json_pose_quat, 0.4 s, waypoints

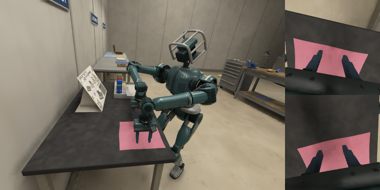R 479 -2 57, 0 1 -100, -85 53 0, 54. L 596 189 52, -1 0 -100, 85 -53 -1, 54. Base. Camera 976 569 541, -62 -68 -40, -76 64 8
{"right": {"position": [0.479, -0.002, 0.057], "rotation": [0.004, -0.486, 0.874, 0.003], "gripper": 0.054}, "left": {"position": [0.596, 0.189, 0.052], "rotation": [0.003, -0.873, -0.487, 0.003], "gripper": 0.054}, "base": [0.000, 0.000, 0.000]}

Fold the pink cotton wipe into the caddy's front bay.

{"right": {"position": [0.480, -0.001, 0.014], "rotation": [0.005, -0.486, 0.874, 0.003]}, "left": {"position": [0.593, 0.183, 0.012], "rotation": [0.002, -0.873, -0.487, 0.002]}}
